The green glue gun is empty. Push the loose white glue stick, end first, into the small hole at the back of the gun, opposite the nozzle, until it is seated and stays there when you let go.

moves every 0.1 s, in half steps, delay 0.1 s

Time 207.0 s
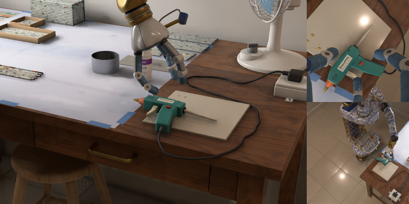C525 R514611520545587480471492404065t500456647i534520647m467519647e418529497

R479512517481496488500i499499500m501499500
R481512515481496488500t500504499i498499499m502498499
R481514515483496487500t500503500i503502500m497502500
R482512512485496489500i502501500
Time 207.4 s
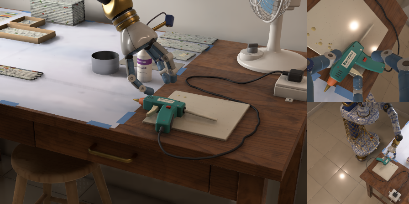C525 R510613523553579470473482405055t500462646i530517646m471517646e411536502

R486510511488496490500
R493506506
R498502500498500498500
R500500498498500500500
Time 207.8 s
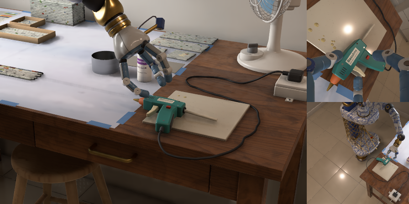C525 R508615525558574465474476406058t500463646i532518646m468519646e406542505

hold
R500500500
R498510500
R496520501
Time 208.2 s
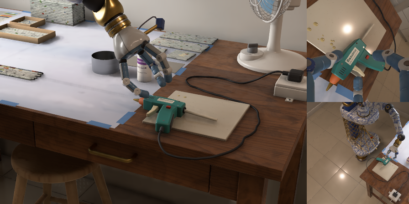C525 R508615524557574465474475406058t500463646i532518646m468519646e406542505

R496532501
R498538500
R498534498
R500524498
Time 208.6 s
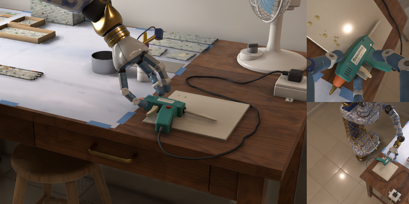C525 R507622525557574465474475407058t500463646i532518646m468519646e406546506

R500512500
hold
hold
hold
hold
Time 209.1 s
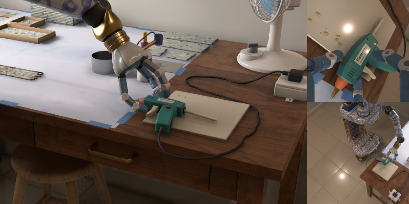C525 R507625525557574465474475406058t500463646i532518646m468519646e407548506

Rt500502500i498499500m501499500
Rt500504500i496498500m503498500
Rt500504500
Rt500504500i496498500m503498500
Rt500504500i496498500m503498500
Rt500504500i496498500m503498500
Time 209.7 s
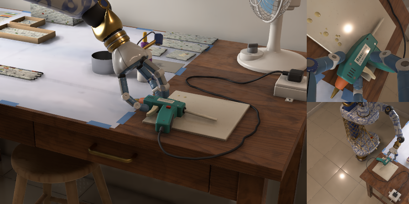C525 R507624525557574465474476406048t500468646i527516646m472517646e407548506

Rt500504500i496498500m503498500
Rt500504500i496498500m503498500
Rt500499500i496498500m500500501
Rt500499500i496498500m499500500
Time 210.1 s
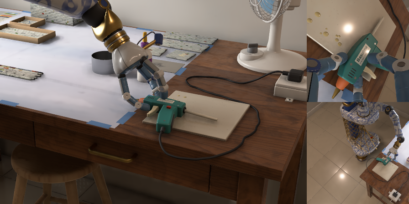C525 R507625525557574465474476406041t500472647i523513646m474515646e407548506

Ri496498500
Ri497498500
Ri496497500
hold
